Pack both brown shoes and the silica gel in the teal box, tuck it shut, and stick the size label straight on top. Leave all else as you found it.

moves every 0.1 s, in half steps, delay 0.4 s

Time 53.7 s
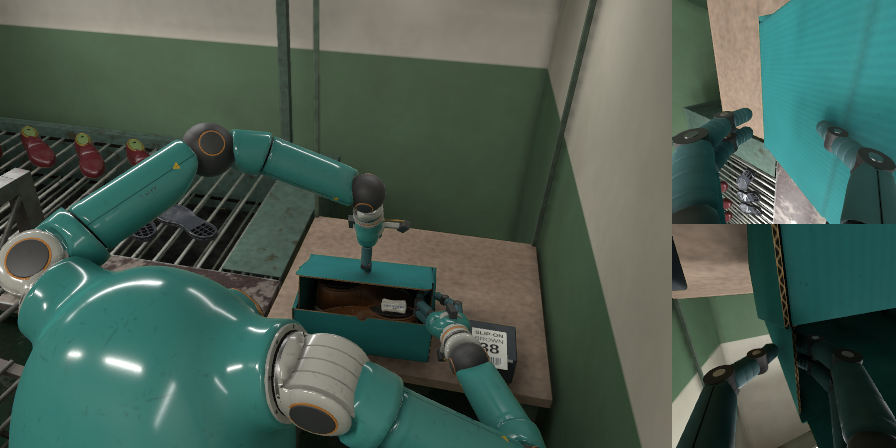C533 R553710503484513598402491485012t500485646i512514647m488514646e568685372 L521690514509588546482547413070t500544646i512457647m488457646e446612479

L500432506
L499420508500498500500t500501500
L500418506
R500502500 L502418506500498500500
L500424506500496500500
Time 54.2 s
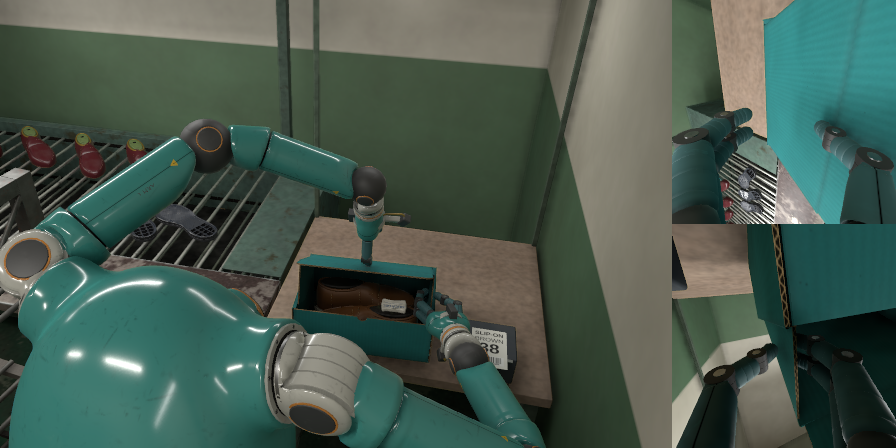C533 R553710503484513598402491485012t500485646i512514647m488514646e568685372 L521685515509588546483547413068t500543646i512457647m488457646e445610479

L500442506
L500464504
L500484502
hold
hold
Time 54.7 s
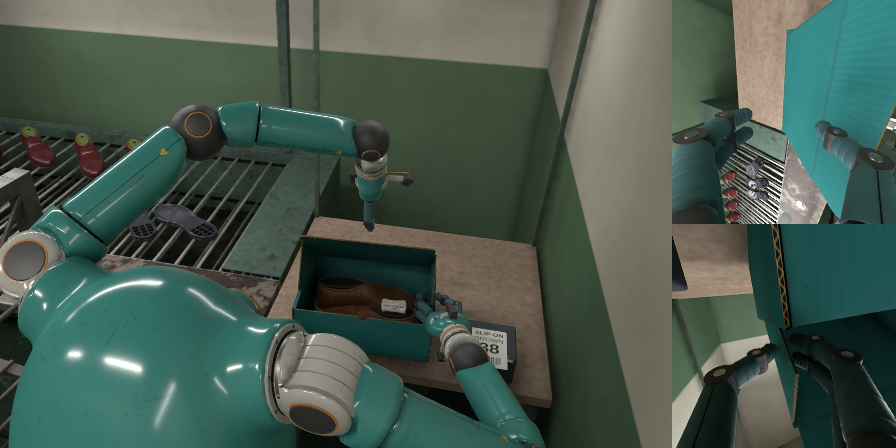C533 R553710503484513598402491485012t500485646i512514647m488514646e568685372 L521663516508588546485547413069t500544645i512457647m488457646e443603476

R498502502506506496500 L499506490
R496504502511514493500 L498514480
R496506498513516491500 L494520471
R498504498513514491500t500503500i500497500m500497501 L493522465
R500502500509510493500t500504499i500497499m500499500 L494520469e497486492
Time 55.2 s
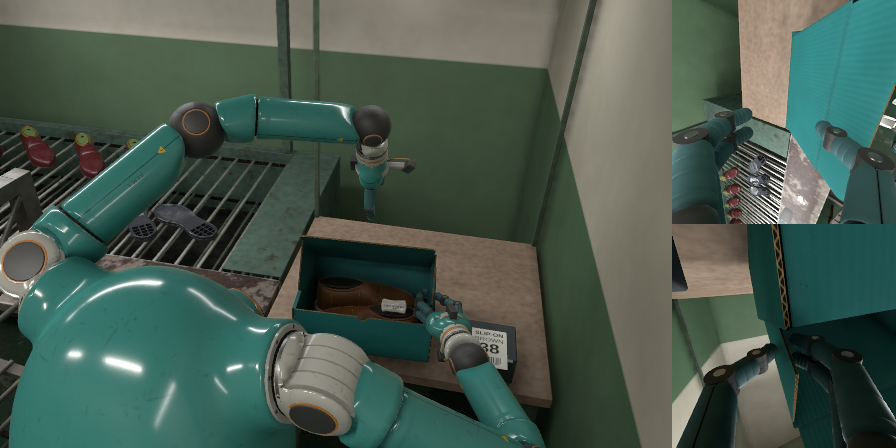C533 R553710503484513598402491485012t500485646i512514647m488514646e568685372 L521658517508588546485547413069t500544645i512457647m488457646e443602475

Rt500502500i500497500m500498501 L496516476
Rt500504499i500497499m500497499
Rt500500501i500499500m500498500 L498504496
Rt500499500
Rt500499500i500496500m500495500 L500500500
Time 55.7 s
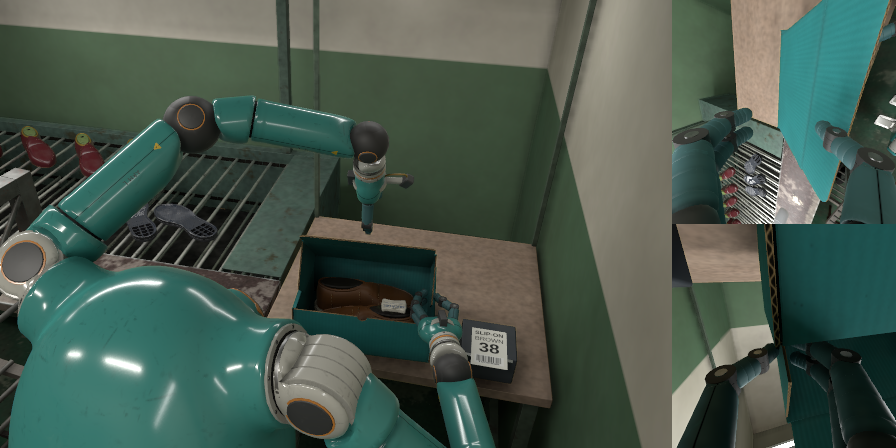C533 R554711503497504600400499497009t500487646i512512647m488513647e554704369 L519663510508588547485547413069t500544645i512457647m488457646e441599474

hold
Ri500495500m500495500
R500502500i500498500m500498500
Rt500507497i500497498m500496498
Rt500514494i500491496m500491496
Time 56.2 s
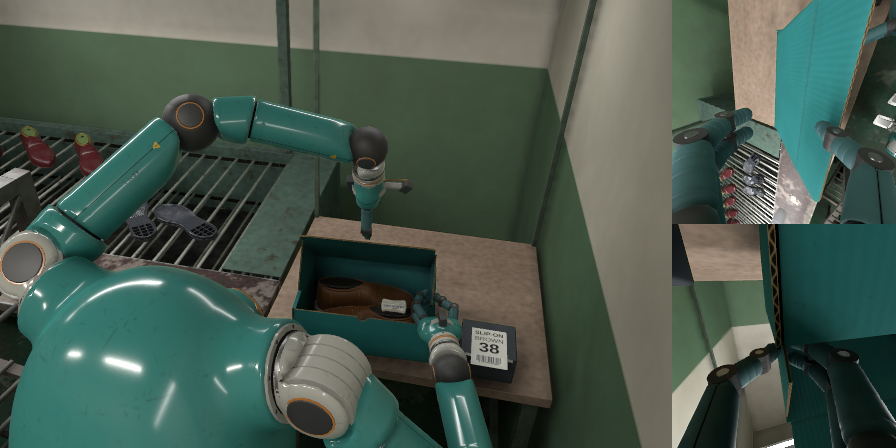C533 R554711503498504600400499498006t500487646i512510646m488511647e553704369 L519664508508588546485547413069t500544645i512457647m488457646e441598474

Rt500520490i500486493m500486493
Rm500486493
Ri500486493m500486493
L500504496
L499512490
L497520484
L497524482
L498530480t500501500
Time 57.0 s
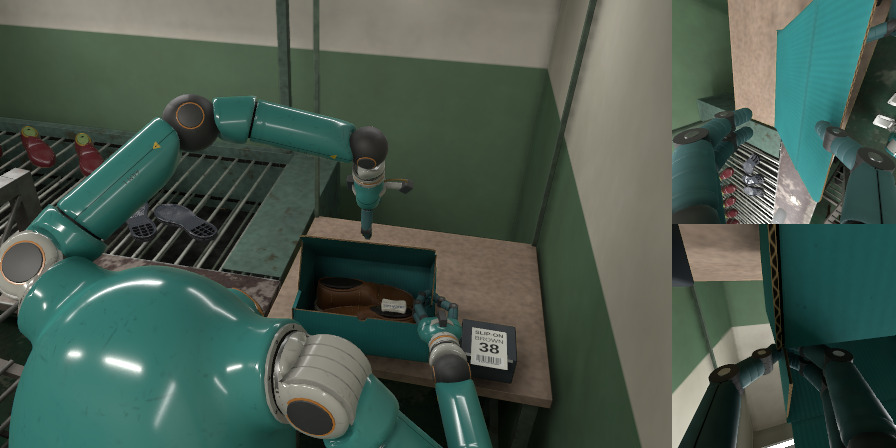C533 R554711503498503600400499498000t500491644i512506646m488505646e553704369 L519664508508588546485547413069t500544645i512457647m488457646e441598474

L497534482t500502500
L497538486t500504500
L497542490
L499540492t500507501
L500536496t500508501
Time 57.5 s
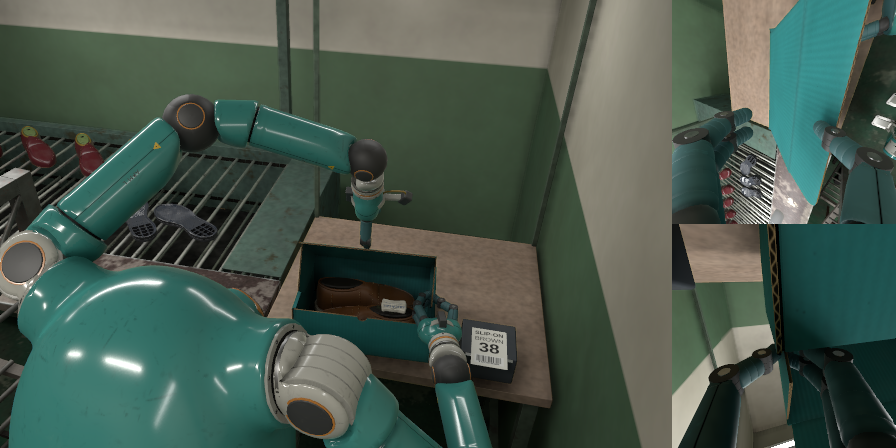C533 R554712503498504600400499498000t500491644i512506646m488505646e553704369 L519669504508588546485547413067t500541645i512457647m488457646e441598474

L500530498t500509501
Lt500509501
Lt500509500
Lt500509500
Lt500509500
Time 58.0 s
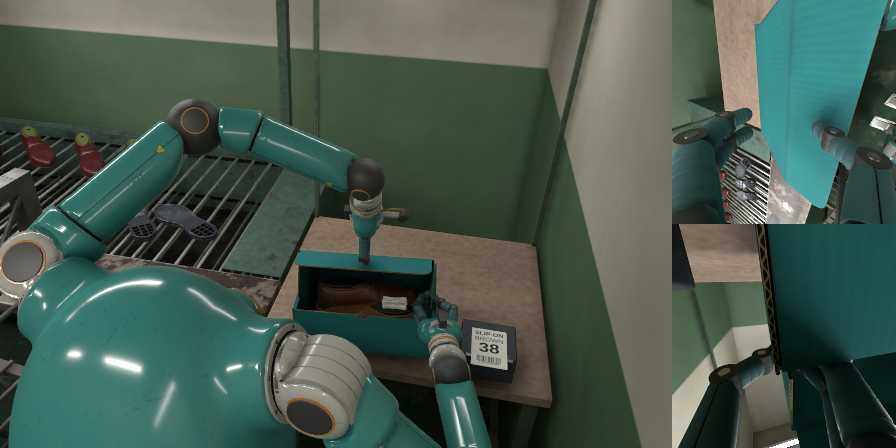C533 R554712503498504600400499498000t500491644i512505646m488506646e553704369 L518677501508588546485547413066t500540645i512457647m488457646e442600474

L500514500
L500522500
L500530500t500508500
L500536502
L501540508
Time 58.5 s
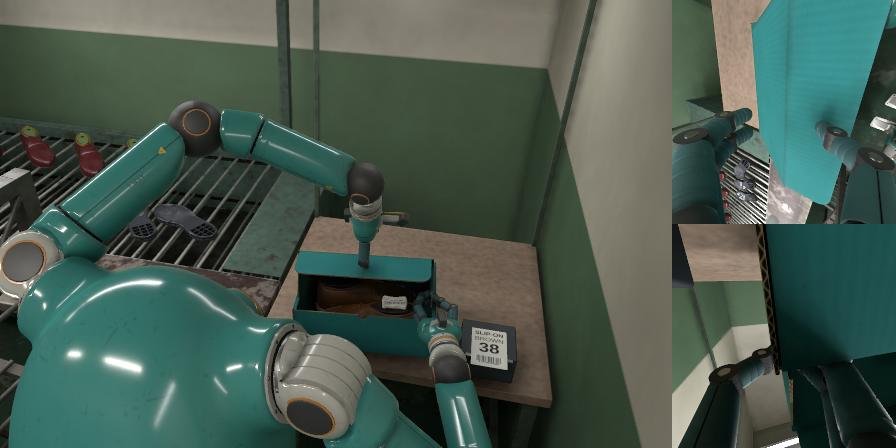C533 R554711503498503600400499498000t500491644i512505646m488506646e553704369 L518678501508588546485547413069t500544645i512457647m488457646e443601474

L501538514
L503534518
L502530524t500503501
L504528526t500501501
L504524530t500500501
